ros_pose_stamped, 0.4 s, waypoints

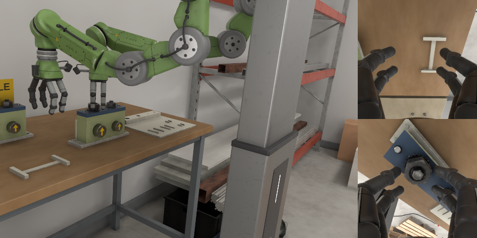R 498 135 144, -1 -1 -100, 74 -68 0, 50, tips 19 -33 147, 18 33 147, -18 32 146, -18 -32 146. L 487 352 164, -1 0 -100, -100 -1 1, 70, tips 18 43 146, 18 -43 146, -18 -43 146, -18 43 147. Base. Camera -428 957 426, 54 -80 -25, -81 -58 9
right_pose: {position: {x: 0.4985, y: 0.1348, z: 0.1440}, orientation: {x: 0.915, y: 0.403, z: -0.005, w: 0.002}}
right_gripper: {position: 0.0498}
right_thumb: {thumb_x: 0.0186, thumb_y: -0.0328, thumb_z: 0.1467}
right_index: {index_x: 0.0184, index_y: 0.0330, index_z: 0.1466}
right_middle: {middle_x: -0.0184, middle_y: 0.0325, middle_z: 0.1463}
right_ring: {ring_x: -0.0184, ring_y: -0.0324, ring_z: 0.1462}
left_pose: {position: {x: 0.4872, y: 0.3525, z: 0.1637}, orientation: {x: 0.711, y: -0.703, z: -0.001, w: 0.002}}
left_gripper: {position: 0.0697}
left_thumb: {thumb_x: 0.0184, thumb_y: 0.0430, thumb_z: 0.1462}
left_index: {index_x: 0.0184, index_y: -0.0428, index_z: 0.1463}
left_middle: {middle_x: -0.0184, middle_y: -0.0427, middle_z: 0.1463}
left_ring: {ring_x: -0.0184, ring_y: 0.0429, ring_z: 0.1468}
base: {forward: 0.0000, left: 0.0000, turn_left: 0.000}

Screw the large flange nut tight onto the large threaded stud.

right_pose: {position: {x: 0.5030, y: 0.1312, z: 0.1445}, orientation: {x: 0.831, y: 0.557, z: -0.006, w: 0.002}}
right_thumb: {thumb_x: 0.0186, thumb_y: -0.0327, thumb_z: 0.1467}
right_index: {index_x: 0.0184, index_y: 0.0329, index_z: 0.1467}
right_middle: {middle_x: -0.0184, middle_y: 0.0324, middle_z: 0.1464}
right_ring: {ring_x: -0.0184, ring_y: -0.0324, ring_z: 0.1463}
left_pose: {position: {x: 0.4873, y: 0.3527, z: 0.1636}, orientation: {x: 0.711, y: -0.703, z: -0.002, w: 0.002}}
left_gripper: {position: 0.0699}
left_thumb: {thumb_x: 0.0184, thumb_y: 0.0431, thumb_z: 0.1462}
left_middle: {middle_x: -0.0184, middle_y: -0.0430, middle_z: 0.1463}
left_ring: {ring_x: -0.0184, ring_y: 0.0437, ring_z: 0.1468}
base: {forward: 0.0002, left: 0.0000, turn_left: 0.000}
